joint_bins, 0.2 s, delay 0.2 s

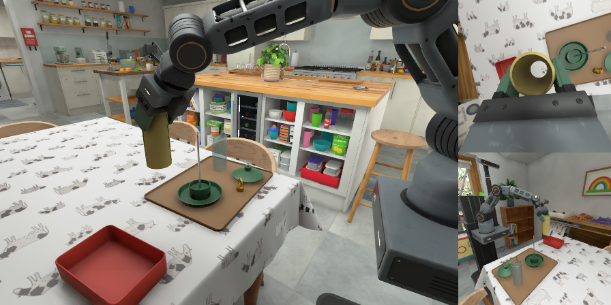R joints -27 36 74 -33 43 -124, 660 222 304, 62 -11 -78, -18 -98 -1, 57. Torso joints 500. Camera 290 600 444, 41 -82 -40, -89 -45 1

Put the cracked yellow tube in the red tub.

118 144 114 127 123 127 127 128
